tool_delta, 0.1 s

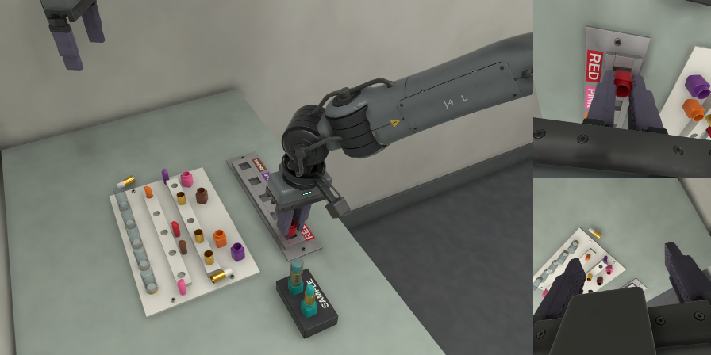R -340 404 781, 0 100 0, 11 0 99, 94. L 34 624 542, -11 99 4, -90 -9 -43, 19. Base. Camera 668, -1 69 73, 100 1 0

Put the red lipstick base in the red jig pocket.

R500500500 L501499503500500500481 B500500500
